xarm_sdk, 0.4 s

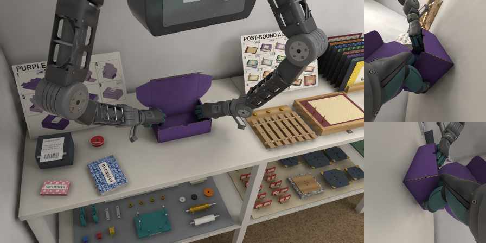R 117 -163 24, 68 -5 -73, 27 95 19, 5, tips 13 40 122, 21 58 123, 4 62 124, -13 65 121. L 151 57 30, 47 -24 -85, 11 97 -21, 19, tips 13 -32 122, 21 -65 124, 4 -67 123, -13 -66 121. Base. Camera -752 426 908, 66 -36 -66, -46 -89 3
right.set_servo_cartesian([117.1, -162.7, 24.0, 165.8, 41.0, 154.7])
right.set_gripper_position(41)
right.move_thumb(13.3, 40.1, 122.0)
right.move_index(21.4, 57.6, 123.2)
right.move_middle(4.0, 62.0, 123.7)
right.move_ring(-12.6, 65.3, 121.4)
left.set_servo_cartesian([150.9, 57.2, 29.7, -166.0, 29.0, -179.9])
left.set_gripper_position(165)
left.move_thumb(12.6, -32.2, 121.8)
left.move_index(20.8, -64.8, 123.8)
left.move_middle(4.0, -67.0, 123.2)
left.move_ring(-12.7, -65.6, 121.1)
base.move(0.0, 0.0, 0.0)

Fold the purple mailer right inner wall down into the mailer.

right.set_servo_cartesian([117.8, -162.6, 17.6, 165.2, 43.7, 154.6])
right.set_gripper_position(0)
right.move_thumb(18.5, 62.7, 111.5)
right.move_index(20.8, 49.6, 120.3)
right.move_middle(4.1, 58.6, 122.6)
right.move_ring(-12.3, 61.3, 120.1)
left.set_servo_cartesian([152.4, 56.5, 23.4, -161.1, 34.8, -175.6])
left.set_gripper_position(0)
left.move_thumb(17.3, -53.2, 115.1)
left.move_index(20.4, -55.2, 121.3)
left.move_middle(4.0, -65.0, 123.2)
left.move_ring(-12.3, -65.8, 120.9)
